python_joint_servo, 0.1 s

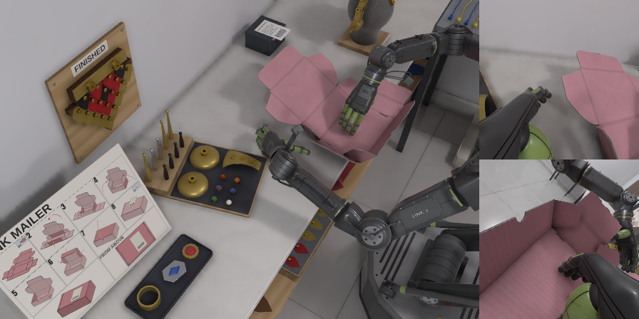R joints 63 36 -70 100 86 -63 -37, 446 -41 16, 9 1 -100, -3 100 0, 85, tips 14 -2 125, 20 98 126, 4 97 125, -12 99 122, -28 97 106. L joints 39 30 -17 73 82 -65 12, 592 176 46, -13 -79 -61, -99 15 3, 96, tips 16 36 107, 21 -129 108, 4 -129 109, -12 -126 108, -30 -122 87. Torso joints 325. Base. Camera 147 1163 1262, 34 -54 -77, -85 -53 0
right.servo_j([1.094, 0.621, -1.226, 1.748, 1.499, -1.097, -0.648])
right.gripper.move(0.085)
right.move_thumb(0.014, -0.002, 0.125)
right.move_index(0.020, 0.098, 0.126)
right.move_middle(0.004, 0.097, 0.125)
right.move_ring(-0.012, 0.099, 0.122)
right.move_little(-0.028, 0.097, 0.106)
left.servo_j([0.673, 0.519, -0.305, 1.266, 1.427, -1.141, 0.217])
left.gripper.move(0.096)
left.move_thumb(0.016, 0.036, 0.107)
left.move_index(0.021, -0.129, 0.108)
left.move_middle(0.004, -0.129, 0.109)
left.move_ring(-0.012, -0.126, 0.108)
left.move_little(-0.030, -0.122, 0.087)
torso.move(0.325)
base.move(0.000, 0.000, 0.000)

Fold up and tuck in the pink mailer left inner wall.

right.servo_j([1.088, 0.613, -1.247, 1.738, 1.475, -1.103, -0.641])
right.gripper.move(0.086)
right.move_thumb(0.015, -0.003, 0.124)
right.move_index(0.021, 0.097, 0.126)
right.move_middle(0.004, 0.098, 0.126)
right.move_little(-0.028, 0.099, 0.105)
left.servo_j([0.681, 0.516, -0.309, 1.256, 1.427, -1.147, 0.216])
left.move_thumb(0.015, 0.037, 0.107)
left.move_index(0.021, -0.129, 0.107)
left.move_middle(0.004, -0.130, 0.109)
left.move_ring(-0.012, -0.131, 0.104)
left.move_little(-0.031, -0.125, 0.083)
